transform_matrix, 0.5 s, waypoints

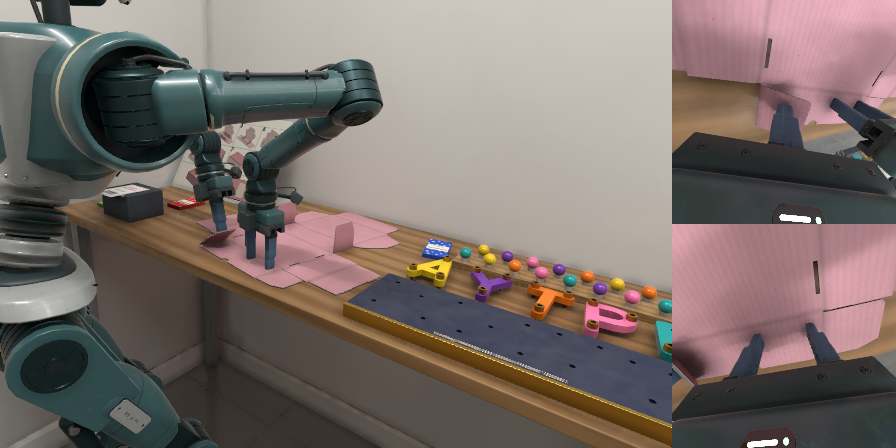R 349 -97 15, 0 0 -100, -1 -100 0, 60. L 346 55 42, -1 -34 -94, 0 -94 34, 0. Base. Camera -203 -842 408, 69 65 -31, 70 -71 7
right matrix: 1.000 -0.011 0.003 0.349 -0.011 -1.000 -0.001 -0.097 0.003 0.001 -1.000 0.015; gripper: 0.060
left matrix: 1.000 -0.001 -0.007 0.346 -0.003 -0.939 -0.343 0.055 -0.006 0.343 -0.939 0.042; gripper: 0.000
base: 0.000 0.000 0.000

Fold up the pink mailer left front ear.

right matrix: 1.000 -0.010 -0.001 0.349 -0.010 -1.000 0.000 -0.114 -0.001 0.000 -1.000 0.034; gripper: 0.018
left matrix: 1.000 0.001 -0.010 0.346 -0.001 -0.985 -0.175 0.031 -0.010 0.175 -0.985 0.013
